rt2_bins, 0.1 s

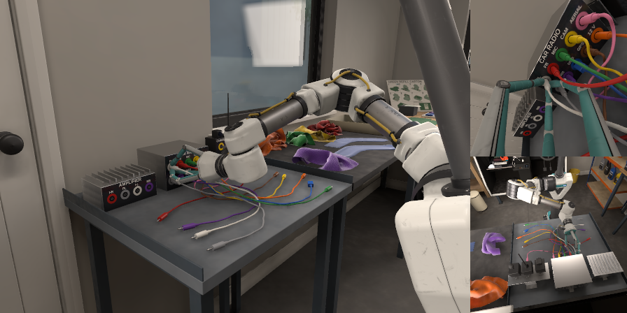R 835 -45 69, 97 2 -24, -24 0 -97, 5, tips 0 -16 198, 4 4 199, -4 3 199. Base. Camera 87 522 357, 64 -72 -26, -75 -66 0

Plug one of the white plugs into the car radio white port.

0 128 128 128 128 128 128 246 128 128 128 128 128 128 127 129 128 128 128 128
